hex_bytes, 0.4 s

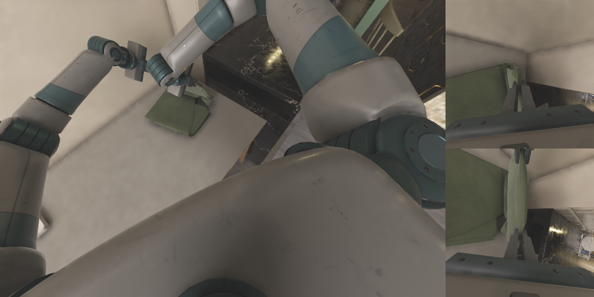R -133 492 563, 17 74 66, 40 -66 64, 9. L -306 494 641, 26 75 62, 31 -67 68, 10. Base. Head -28 65. Camera 687, 0 91 42, 100 0 0

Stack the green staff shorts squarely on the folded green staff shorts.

7C65A582285D8027F1F657F25AC8178757EE7F5F36800800800800800
